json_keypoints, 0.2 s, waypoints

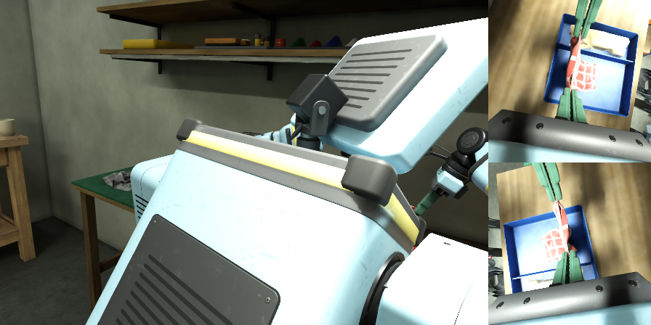R 599 -72 198, -12 42 -90, 97 26 0, 3. L 563 50 198, 11 -42 -90, -97 -25 0, 2. Base. Camera -284 -271 513, 69 67 -27, 71 -71 5
{"right": {"points": [612.7, -122.5, 305.6, 587.5, -74.8, 197.8, 609.7, -68.8, 197.7]}, "left": {"points": [550.2, 100.5, 306.0, 552.5, 46.8, 198.2, 573.8, 52.4, 198.1]}, "base": [0.0, 0.0, 0.000]}

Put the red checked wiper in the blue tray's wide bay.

{"right": {"points": [633.1, -113.9, 289.2, 609.6, -69.2, 179.8, 630.8, -63.5, 179.8]}, "left": {"points": [571.6, 103.2, 289.5, 575.1, 53.0, 180.1, 594.4, 58.1, 180.2]}}
